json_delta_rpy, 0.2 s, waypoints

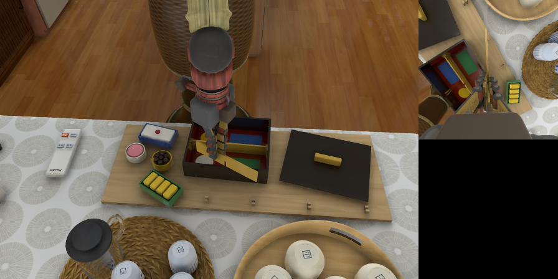R 660 -88 142, 2 -1 -100, 69 -73 2, 2. Camera 1172 -175 792, -64 9 -76, 19 98 -4

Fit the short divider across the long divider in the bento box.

{"arm": {"position": {"x": -22.1, "y": 9.1, "z": 9.4}, "rotation": {"roll": 0.0, "pitch": 0.1, "yaw": -10.0}, "grip": 0.00}}
